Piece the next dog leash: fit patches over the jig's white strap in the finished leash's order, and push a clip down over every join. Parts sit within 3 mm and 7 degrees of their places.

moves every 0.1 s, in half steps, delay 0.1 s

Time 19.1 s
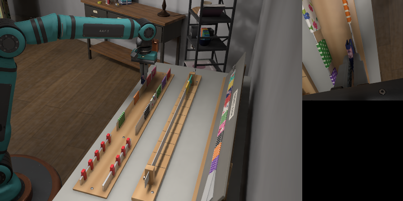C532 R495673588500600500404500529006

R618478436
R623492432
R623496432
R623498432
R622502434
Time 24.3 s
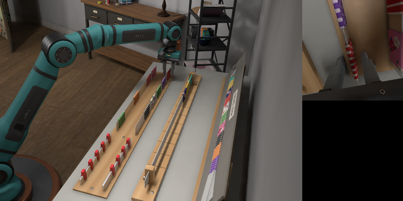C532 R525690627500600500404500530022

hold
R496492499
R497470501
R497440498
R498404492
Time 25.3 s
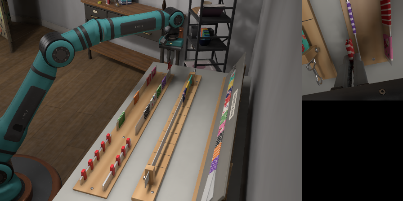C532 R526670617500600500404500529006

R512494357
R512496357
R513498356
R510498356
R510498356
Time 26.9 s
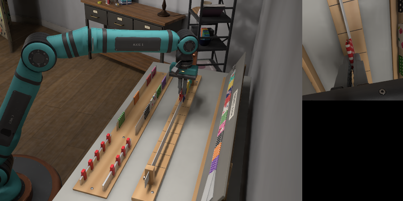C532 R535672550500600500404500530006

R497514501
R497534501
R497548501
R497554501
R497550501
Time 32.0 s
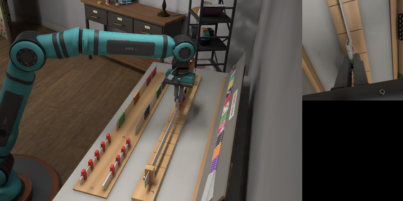C532 R530672534500600500404500530006

hold
R497506501
R497516501
R497534501
R497548501
R497554501
R497550501
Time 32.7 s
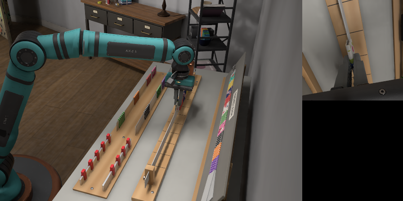C532 R530677534500600500404500530006

R497532501
R497514501
hold
hold
R497502501500500500524
hold
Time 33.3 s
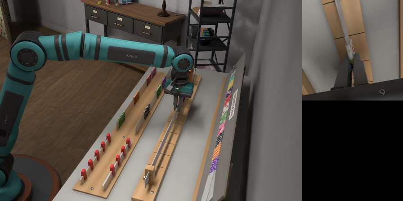C532 R530684534500600500404500529006

hold
hold
R498480499
R498456499
R479436496
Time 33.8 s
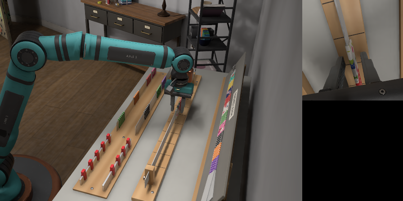C532 R529684534500600500404500529030

R442432491
R402444486
R375464483
R363482480
R361492478
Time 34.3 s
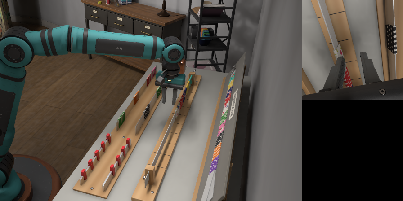C532 R517673532500600500404500529030

R359496477
R358496479
R358502479
R360512480
R379536483
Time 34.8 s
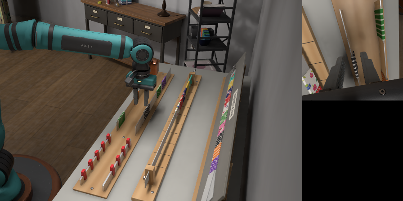C532 R489673526500600500404500529030

R411566487
R448584492
R474580495
R489558498
hold
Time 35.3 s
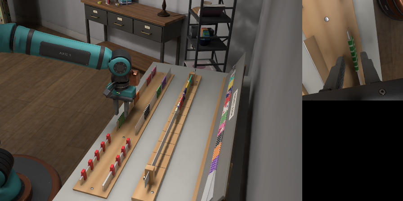C532 R472686523500600500404500529030

R497510501
hold
hold
hold
R497496501500500500470
hold
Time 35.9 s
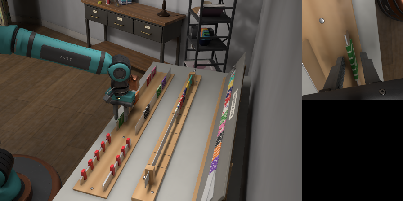C532 R471690523500600500404500530030

hold
hold
R498494499
R498470499
R498442499
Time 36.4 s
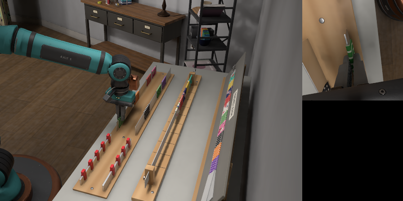C532 R471689523500600500404500530006

R506406499
R519388496
R556402491
R594432485
R625466481
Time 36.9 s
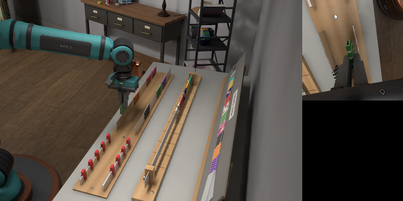C532 R476671523500600500404500530006

R637486480
R640494479
R640498479
R638500478501500498500
R633506479
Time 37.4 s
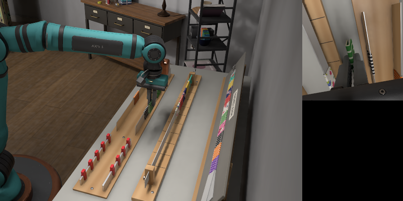C532 R505669519499600500404499530006

R609514483
R578522487
R540518493
R517510497
hold
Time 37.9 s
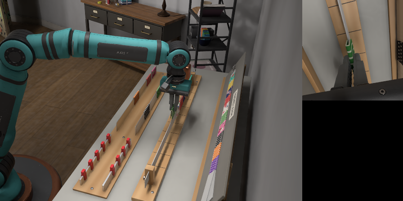C532 R524672517500600500404499530006

hold
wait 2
R497504501
R497514501
R497534501
R497548501
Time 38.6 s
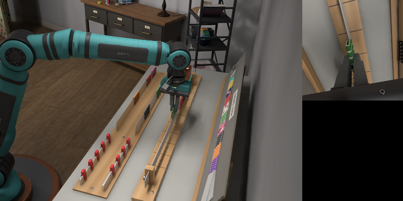C532 R524674517500600500404500530006

R497554501
R499550502
R497532501
R497516501
hold
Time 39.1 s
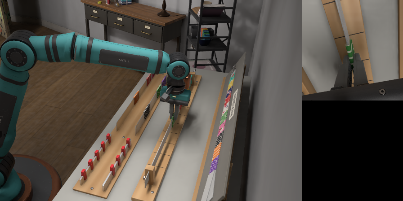C532 R525684518500600500404500530006

hold
R497502501500500500524
hold
hold
hold
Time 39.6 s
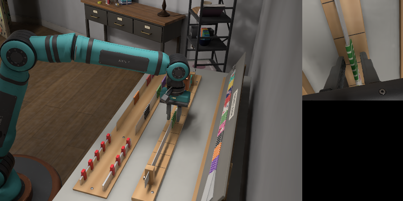C532 R525685518500600500404500530030

R497490498
R498470499
R497446505
R492432538
R487436575
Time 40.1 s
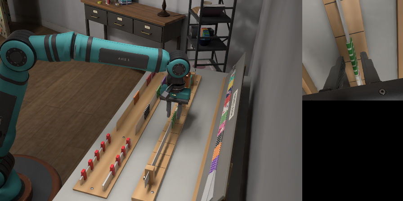C532 R524680518500600500404500530030

R483454611
R481474628
R479488634
R480494637
R478496639
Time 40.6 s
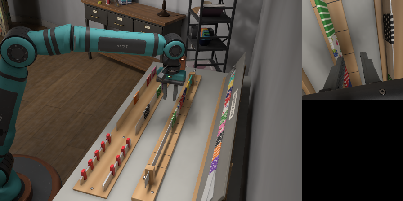C532 R521673541500600500404500530030

R478496639
R478496639
R478496639
R478498639
R478498639
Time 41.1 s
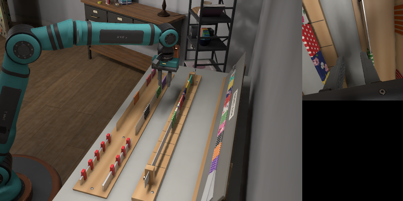C532 R516673570500600500404500530030

R478498636
R478496636
R477496638
R478496639
R478498639
